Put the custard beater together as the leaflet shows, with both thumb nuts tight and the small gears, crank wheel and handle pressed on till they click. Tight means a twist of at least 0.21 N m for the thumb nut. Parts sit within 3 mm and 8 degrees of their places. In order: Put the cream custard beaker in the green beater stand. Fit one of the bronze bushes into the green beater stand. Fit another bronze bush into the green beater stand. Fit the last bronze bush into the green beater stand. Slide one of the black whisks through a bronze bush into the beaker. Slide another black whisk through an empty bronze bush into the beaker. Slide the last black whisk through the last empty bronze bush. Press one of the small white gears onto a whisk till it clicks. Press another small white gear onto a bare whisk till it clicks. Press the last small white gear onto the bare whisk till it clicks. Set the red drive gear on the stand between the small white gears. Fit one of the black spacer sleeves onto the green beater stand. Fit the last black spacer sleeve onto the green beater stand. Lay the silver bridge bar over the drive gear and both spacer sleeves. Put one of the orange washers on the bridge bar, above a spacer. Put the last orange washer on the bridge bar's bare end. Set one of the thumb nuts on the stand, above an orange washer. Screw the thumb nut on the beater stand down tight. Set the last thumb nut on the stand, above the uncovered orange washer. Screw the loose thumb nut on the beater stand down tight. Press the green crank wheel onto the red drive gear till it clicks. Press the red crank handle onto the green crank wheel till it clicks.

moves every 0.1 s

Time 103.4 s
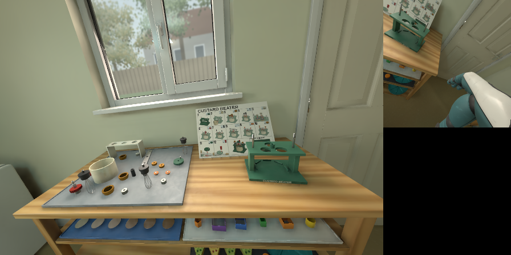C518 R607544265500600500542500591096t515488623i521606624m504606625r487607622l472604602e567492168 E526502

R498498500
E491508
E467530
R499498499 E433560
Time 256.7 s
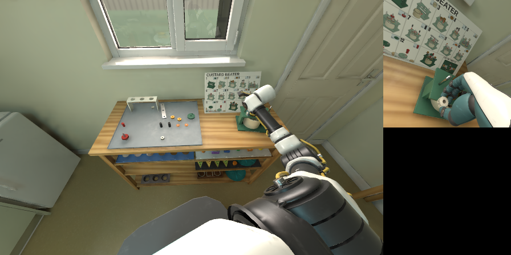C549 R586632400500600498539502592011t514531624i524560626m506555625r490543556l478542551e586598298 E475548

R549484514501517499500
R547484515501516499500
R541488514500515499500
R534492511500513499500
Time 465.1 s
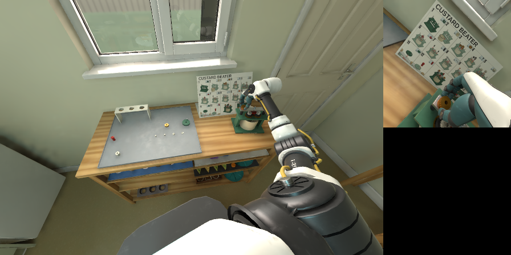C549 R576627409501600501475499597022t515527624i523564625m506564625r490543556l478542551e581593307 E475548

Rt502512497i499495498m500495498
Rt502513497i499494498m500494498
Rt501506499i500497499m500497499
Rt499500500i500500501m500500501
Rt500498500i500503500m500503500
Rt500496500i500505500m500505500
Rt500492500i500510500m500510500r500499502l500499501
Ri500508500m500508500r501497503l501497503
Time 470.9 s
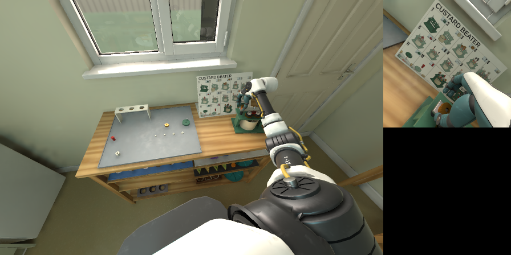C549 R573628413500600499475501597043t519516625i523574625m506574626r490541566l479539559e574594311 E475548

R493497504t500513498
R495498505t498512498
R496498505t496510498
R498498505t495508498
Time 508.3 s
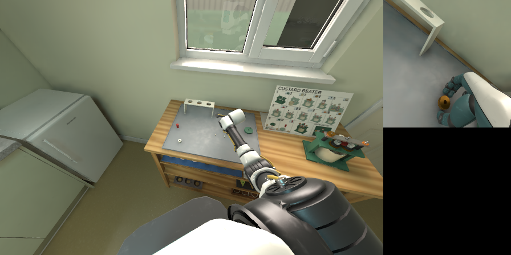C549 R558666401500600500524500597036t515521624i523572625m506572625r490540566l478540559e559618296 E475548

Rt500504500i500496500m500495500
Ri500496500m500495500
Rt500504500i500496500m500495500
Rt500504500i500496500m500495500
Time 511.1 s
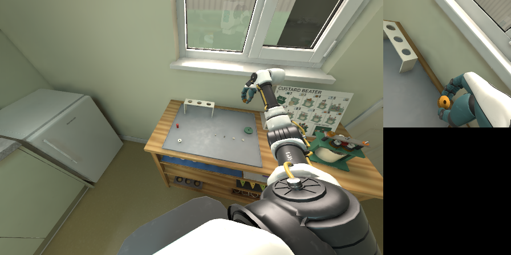C549 R579618415500600500478500597022t516527624i524565626m507564626r490543555l478542551e575589314 E475548

R502492500
R499498498501500500500
hold
R500498498500500500500
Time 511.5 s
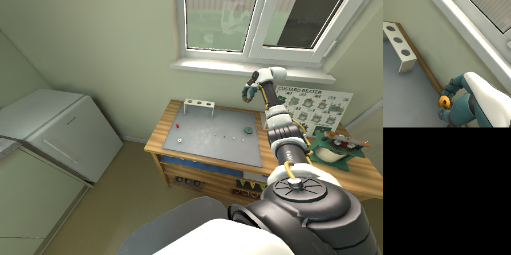C549 R579617415500600501477499597022t516527624i524565626m507564626r490543555l478542551e575588314 E475548

hold
hold
B500498498
B499494490
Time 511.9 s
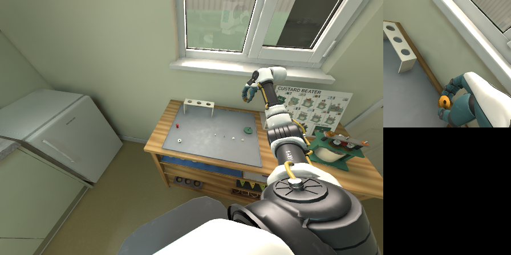C549 R580617415500600500477500597022t516527624i524565626m507564626r490543555l478542551e575588315 E475548

B498487479
B497479468
B496472458
B495467450
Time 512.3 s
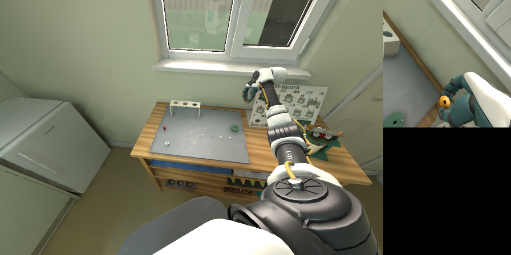C549 R581618415500600500477500597022t516527624i524565626m507564626r490543555l478542551e572588316 E475548

B494462444
B494459438
B493459436
B493458436
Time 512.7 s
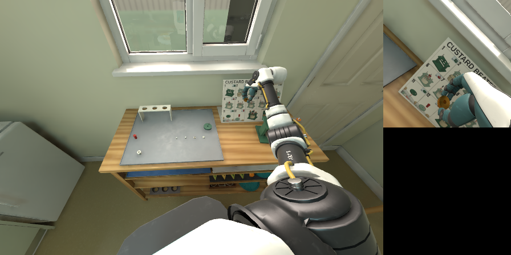C549 R580618415500600500477500597022t516527624i524565626m507564626r490543555l478542551e575588314 E475548

B493458437
B494461441
B494465446
B495470453
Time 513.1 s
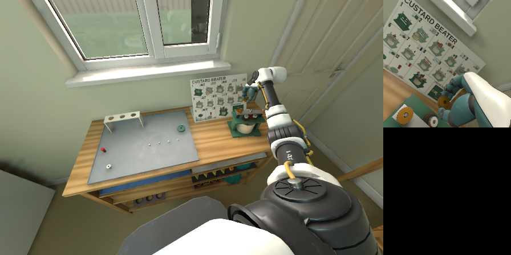C549 R579618415500600500477500597022t516527624i524565626m507564626r490543555l478542551e571588315 E475548

B496475462
B498482472
B499489483
hold
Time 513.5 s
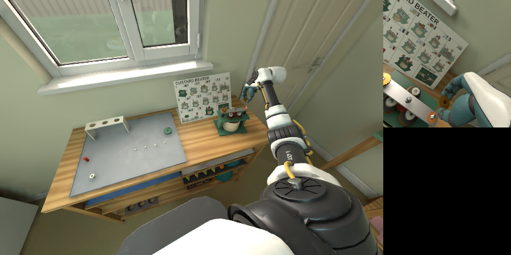C549 R578617415500600500477500597022t516527624i524565626m507564626r490543555l478542551e573588314 E475548

hold
hold
hold
hold
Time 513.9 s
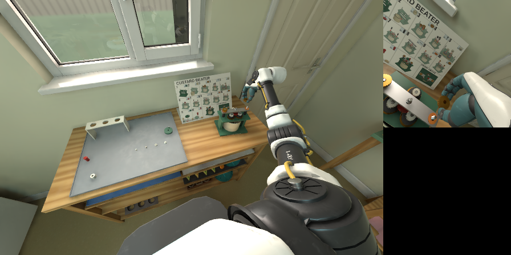C549 R579617415500600500477500597022t516527624i524565626m507564626r490543555l478542551e575588315 E475548

R506498492500501500500
R508497485500502500500
R508499483500503500500
R505504485
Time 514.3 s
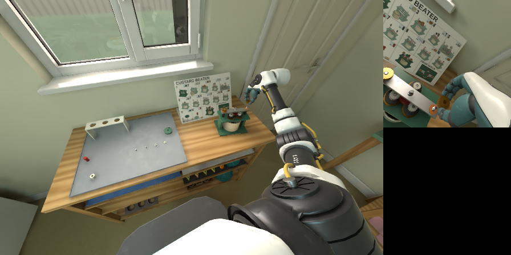C549 R582618410500600500480500598022t516527624i524565626m507564626r490543555l478542551e581588310 E475548

R503508490500502500500
R501508496
R499505499
hold
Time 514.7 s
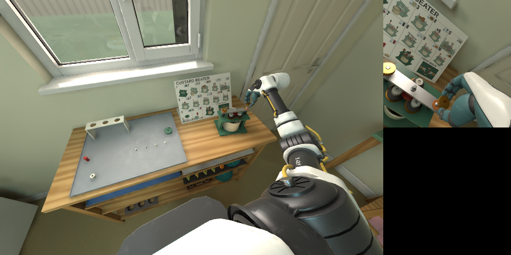C549 R583621409500600500482500598022t516527624i524565626m507564626r490543555l478542551e584589307 E475548

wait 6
R499497498
hold
hold
hold
R499499499
R498501499501500501500
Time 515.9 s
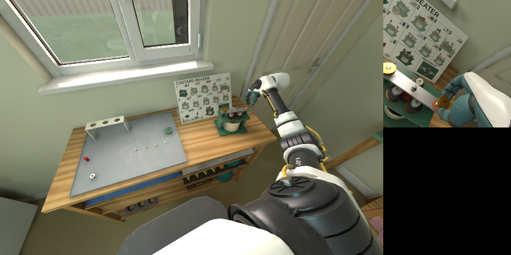C549 R583621409500600500482500598022t516527624i524565626m507564626r490543555l478542551e584589307 E475548

R498502499
R499502499501500501500
R499503499
R499504499501500500500
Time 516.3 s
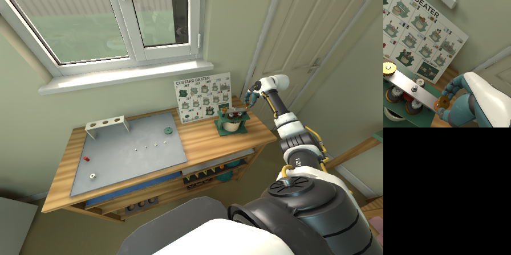C549 R582623409499600501481499598022t516527624i524565626m507564626r490543555l478542551e584590306 E475548

R499504498
R499503498
R499502499
R499502499
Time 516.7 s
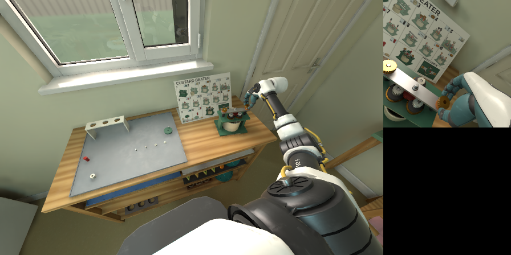C549 R582625409499600502481498598022t516527624i524565626m507564626r490543555l478542551e584591306 E475548

R499501498
R499500498
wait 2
Rt501506499i500497499m500497499
Rt501500500i500499500m500499500
Rt500498500i500502500m500502500
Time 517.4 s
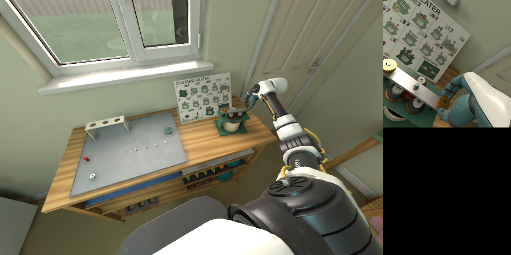C549 R582626409499600502482498598024t516526625i524566626m507565626r490543555l478542551e584591305 E475548

Rt500496500i500504500m500504500
Rt500492500i500509500m500511500r500499502l500499501
Rt499493500m500510500r500496503l501498505
Rt499497500i500505500m500506500r500499505l500499504
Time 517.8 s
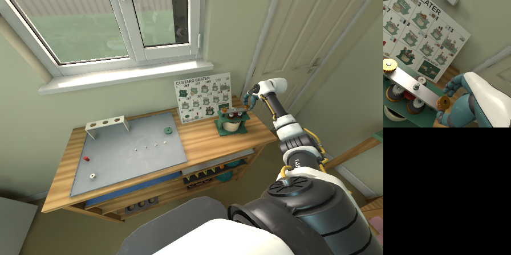C549 R582626409499600502481498598041t515519624i524574626m507575626r490541558l478540553e584591305 E475548

Ri500501500m500501499r500499504l500499503
Rt500501500r500500506l500499504
Rl501499504
Rr500500504l501500504
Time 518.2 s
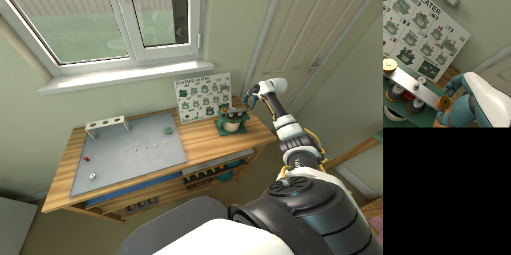C549 R582626409499600502481498598040t515519624i524575626m507575625r490540564l479539558e584591305 E475548

Rr500500502
hold
hold
R495501503499500499500
R491503508498500499500
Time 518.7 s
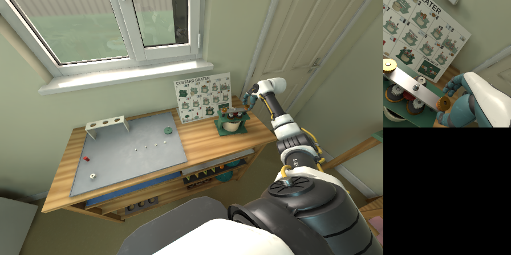C549 R581627411499600501481499598040t515519624i524575626m507575625r490540566l479539560e582592307 E475548

R489502509
R492500508
R494498506
R495498505t501507499
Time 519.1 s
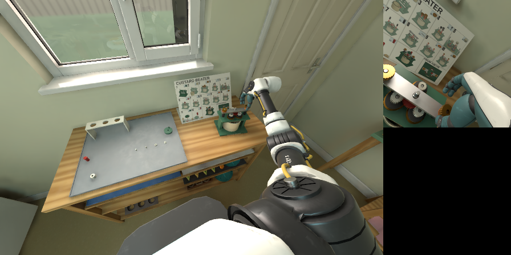C549 R579628413500600499481500598047t515512625i524575626m507575625r490540566l479539560e575593312 E475548

R495498505t501510499
R496498506t500512499
R497498506t499513499
R498498506t497514499
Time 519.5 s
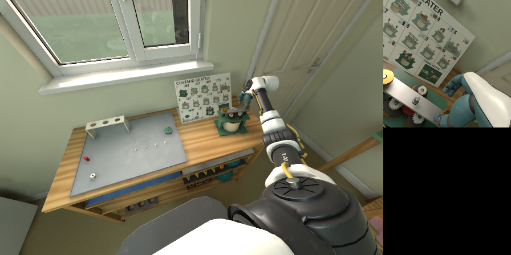C549 R577628416499600499482500598043t519516625i524575626m507575625r490540566l479539560e572593314 E475548

R501498506t496513498
R503498506t494510498
R504498504t494505499
R504498503t493501500
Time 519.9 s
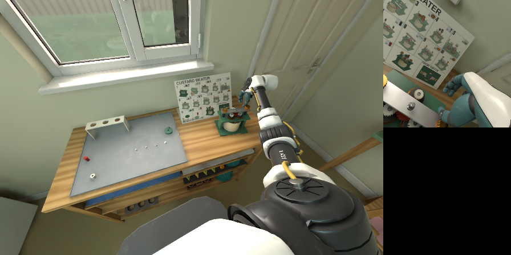C549 R578628418499600500482500598031t517528623i524575626m507575625r490540566l479539560e569591317 E475548

R506498502t494498500
R506498501t494495500
R507498500t494493501
R508498499t494491501
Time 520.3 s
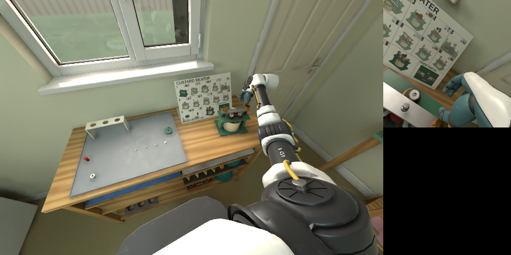C549 R579628420499600500481500598031t515528623i524575626m507575625r490540566l479539560e567589319 E475548

R508498497t495490501
R508499496t496489501
R508499494t497487501
R508499493t497485501
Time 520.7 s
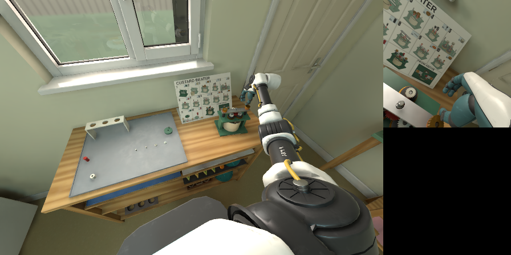C549 R582627420499600500481500598032t512528623i524575626m507575625r490540566l479539560e568587319 E475548

R507499492t499483501
R505500491t501483502
R503500490t503484501
R501499490t505489501
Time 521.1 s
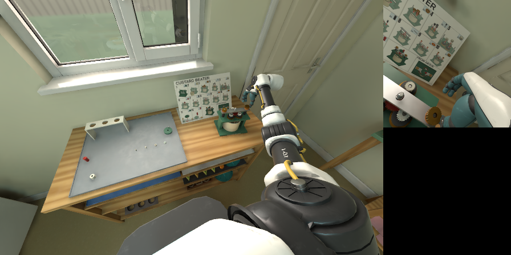C549 R584628418500600500481500598047t509513624i524575626m507575625r490540566l479539560e570588317 E475548

R500498491t507493501
R499498492t507499501
R498498493t506503500
R498498493t505506500
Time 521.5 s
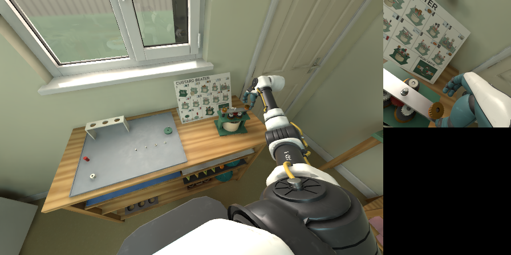C549 R584628416500600500481500598050t513510625i524575626m507575625r490540566l479539560e573590314 E475548

R497498493t506507500
R495498493t506508500
R494498494t505509500
R493498495t504509500
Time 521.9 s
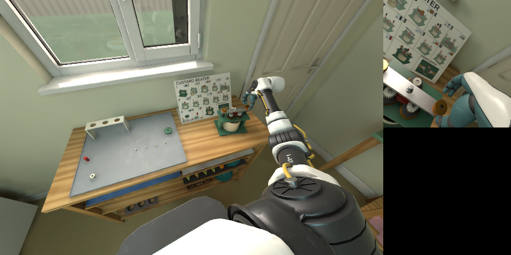C549 R583628414500600500481500598046t515513625i524575626m507575625r490540566l479539560e576591312 E475548

R492497497t504509499
R492498499t504510499
R492498500t504511499
R492498501t504512499
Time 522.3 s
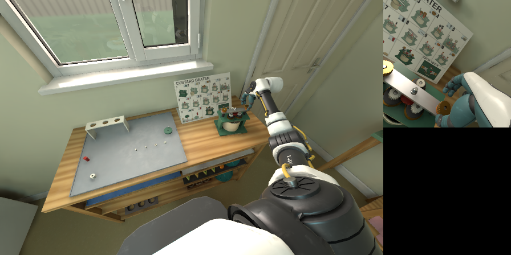C549 R580628413500600500481500598045t516514625i524575626m507575625r490540566l479539560e576592311 E475548

R492497503t504513499
R492497504t503513498
R493498505t501514498
R495498505t498513498
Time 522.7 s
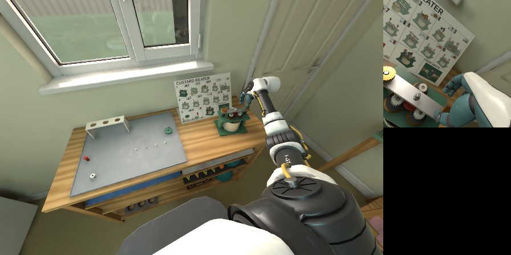C549 R578628414499600500481500598038t521521624i524575626m507575625r490540566l479539560e575593312 E475548

R498498505t496510498
R499497505t495507499
R499497505t494503499
R501497505t493501500
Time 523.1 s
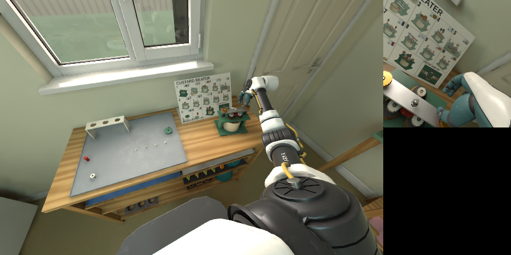C549 R577628416499600500481500598032t519527623i524575626m507575625r490540566l479539560e572592314 E475548

R502498504t493499500
R503498504t493497500
R505498503t493495500
R506498503t493494501
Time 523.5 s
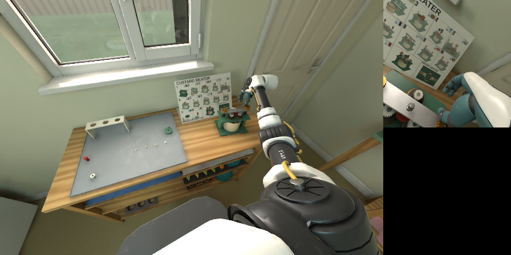C549 R578628419499600500482500598033t517526623i524575626m507575625r490540566l479539560e569591317 E475548

R507498501t493493501
R508498500t492492501
R509499499t492491500
R510499498t492490500
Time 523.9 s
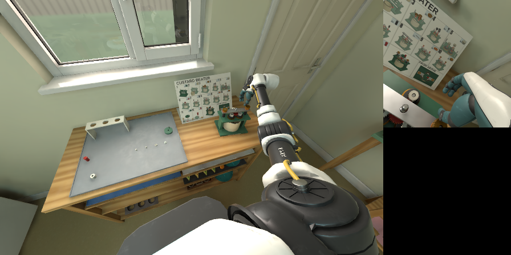C549 R580628420499600500482500598033t515526624i524575626m507575625r490540566l479539560e568589319 E475548

R510499496t493488500
R509499494t494486501
R508499493t496485501
R506499492t499484501
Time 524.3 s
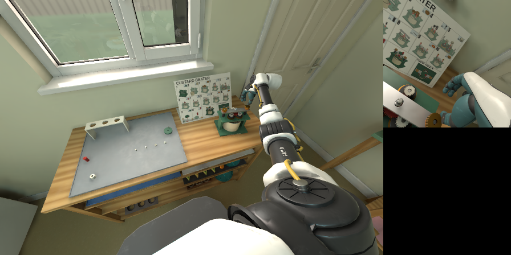C549 R583627420499600500481500598038t508521624i524575626m507575625r490540566l479539560e568587319 E475548

R504499491t502485501
R502499492t505489501
R500499494t507494501
Rt507499501
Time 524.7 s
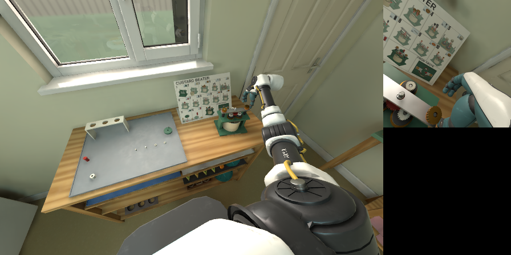C549 R584628418500600500481500598050t509510624i524575626m507575625r490540566l479539560e570588317 E475548

Rt508502500
Rt509504500
R498498498t509506500
Rt509507500
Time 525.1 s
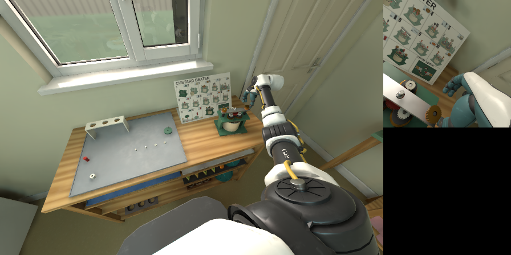C549 R584628418500600500481500598048t511511624i524575626m507575625r490540566l479539560e570588317 E475548

R497498497t510508500
R497498495t510509500
R497498494t510509500
R497498493t510509500
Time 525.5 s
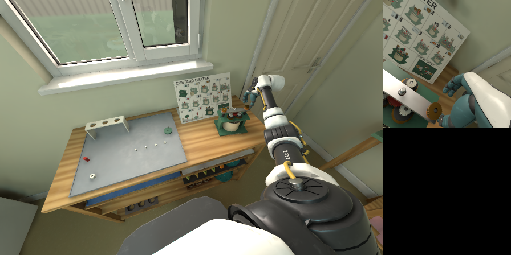C549 R584628416500600500481500598042t513517624i524575626m507575625r490540566l479539560e572589316 E475548

R495498493t510508500
R494498493t510506500
R492498493t511504500
R490498494
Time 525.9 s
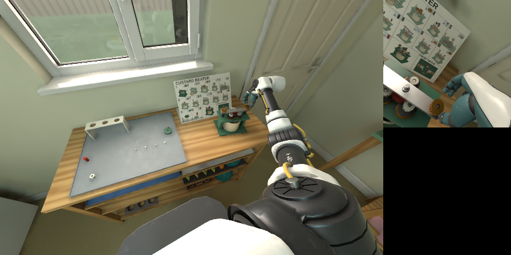C549 R584628414500600500481500598039t512521625i524575626m507575625r490540566l479539560e575590312 E475548

R489498495t512502500
R489498496t513504499
R489498498
R491498500t509509498
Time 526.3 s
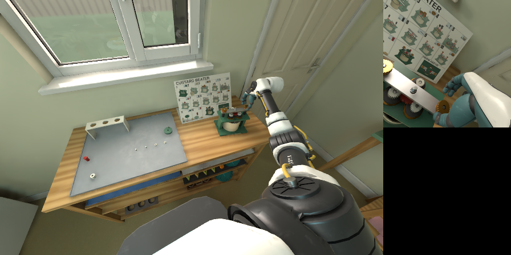C549 R581628413500600500481500598044t523516625i524575626m507575625r490540566l479539560e577592311 E475548

R493498501t503510498
R494498502t501509499
R495498502t496507499
R495498502t494505500
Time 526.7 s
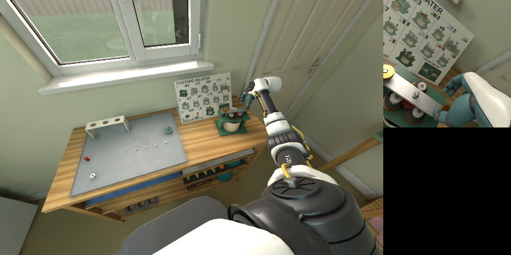C549 R579628414499600500481500598038t525522624i524575626m507575625r490540566l479539560e576593311 E475548

R495498502t493503500
R496498504t494503500
R497498504t493503500
R498498505t492503500
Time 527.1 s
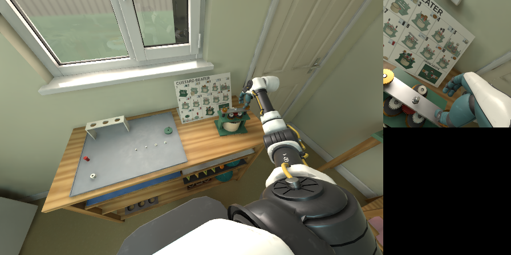C549 R577628415499600500482500598038t520521624i524575626m507575625r490540566l479539560e573593313 E475548

R500498505t491502499
R501498505t491502499
R503498504t491502499
R504498504t491501499
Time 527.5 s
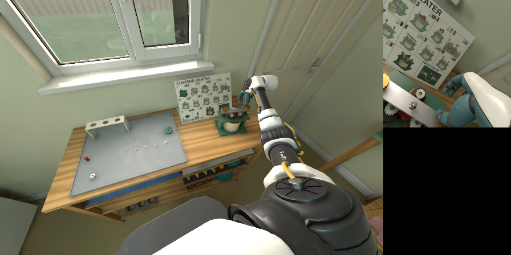C549 R577628418499600500482500598038t518522624i524575626m507575625r490540566l479539560e570592316 E475548

R506498503t490501499
R507498503
R508498501t491497500
R509498499t492495500
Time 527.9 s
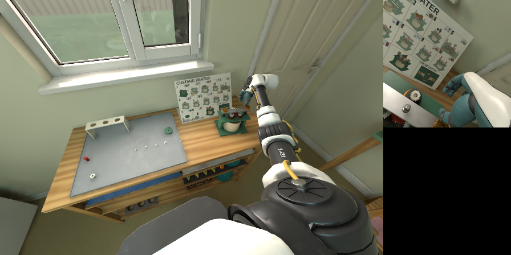C549 R579628420499600500482500598033t514527623i524575626m507575625r490540566l479539560e568589318 E475548

R509499498t493493501
R508499497t494490501
R507499495t497489501
R507499494t499488501
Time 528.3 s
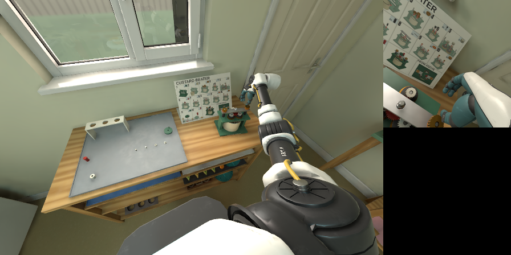C549 R581627420499600500481500598034t509525623i524575626m507575625r490540566l479539560e568588319 E475548

R506499493t501487501
R505499493t503487501
R503499492t505487501
R502499491t507489501
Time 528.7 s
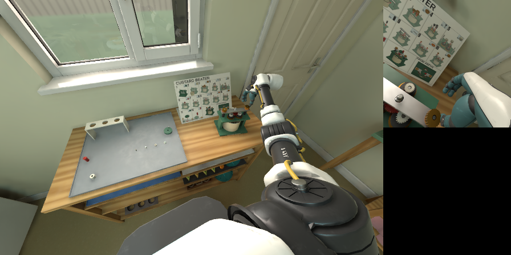C549 R583627418500600500481500598043t509516624i524575626m507575625r490540566l479539560e569588318 E475548

R501499491t508492501
R500499491t508496501
R498499492t508499501
R497499492t508501501
